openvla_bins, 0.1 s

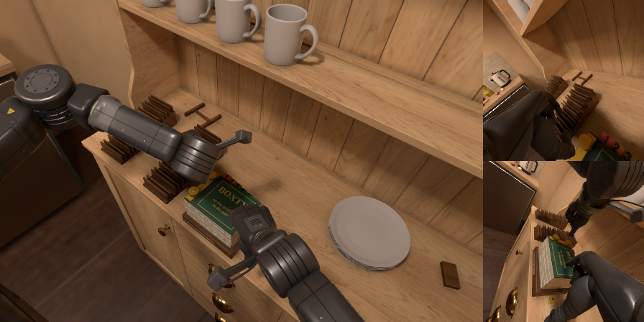R -3 163 653, -10 49 87, -35 -83 43, 71, tips 15 -12 123, 15 104 124, 6 43 74, -9 40 66, -21 39 59. L -105 0 751, 3 47 88, 44 79 -43, 20, tips 17 -23 106, 17 -71 108, 6 -43 74, -10 -40 66, -22 -39 60. Base. Camera 726, 3 -65 -76

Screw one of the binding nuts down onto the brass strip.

128 128 128 129 128 128 188 128 128 128 128 128 128 128 128 128 128 128 128 128 128 128 133 133 128 120 115 111 53 128 128 128 128 128 128 128 128 128 128 128 128 128 128 128 128 128 128
